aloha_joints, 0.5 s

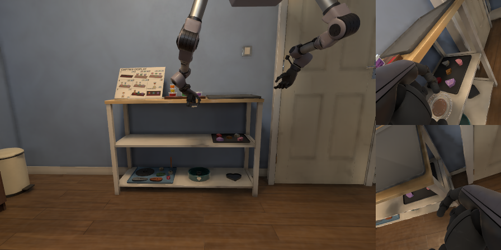R joints -30 23 116 49 -62 53, 265 -229 896, -15 84 -53, 69 -29 -66, 33, tips 15 13 111, 24 80 112, 5 44 74, -11 40 66, -27 37 60. L joints -14 20 83 64 -48 -71, 319 303 760, 4 -9 -100, -70 71 -9, 26, tips 15 -19 109, 23 -75 110, 5 -45 62, -12 -43 56, -28 -40 51. Torso joints 701. Base. Camera -1047 359 913, 98 -1 -20, -1 -100 -2
[-0.251, 0.341, 1.450, 1.120, -0.842, -1.247, 0.27, 0.015, -0.019, 0.109, 0.023, -0.075, 0.110, 0.005, -0.045, 0.062, -0.012, -0.043, 0.056, -0.028, -0.040, 0.051, -0.531, 0.394, 2.018, 0.853, -1.090, 0.931, 0.35, 0.015, 0.013, 0.111, 0.024, 0.080, 0.112, 0.005, 0.044, 0.074, -0.011, 0.040, 0.066, -0.027, 0.037, 0.060, 0.701, 0.000, 0.000, 0.000]

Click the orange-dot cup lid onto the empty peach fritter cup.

[-0.319, 0.478, 1.742, 1.426, -0.877, -1.161, 0.11, 0.018, -0.033, 0.105, 0.023, -0.062, 0.106, 0.005, -0.045, 0.062, -0.012, -0.042, 0.056, -0.028, -0.040, 0.051, -0.379, 0.415, 2.019, 1.087, -1.130, 0.880, 0.35, 0.015, 0.013, 0.111, 0.024, 0.079, 0.113, 0.005, 0.044, 0.074, -0.012, 0.040, 0.066, -0.027, 0.037, 0.060, 0.701, 0.000, 0.000, 0.000]
